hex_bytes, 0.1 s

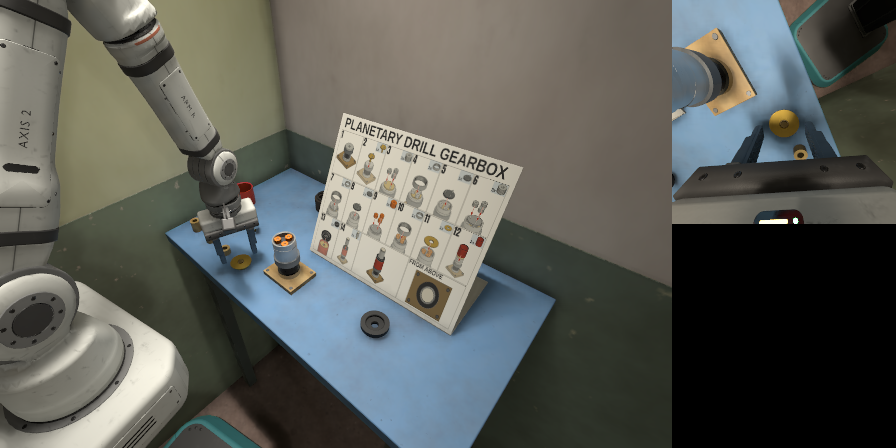R -238 550 585, 0 100 0, -90 1 -43, 59. Base. Camera 593, -2 63 78, 100 3 0

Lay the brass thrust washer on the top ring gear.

7FF800828800800800774800800800
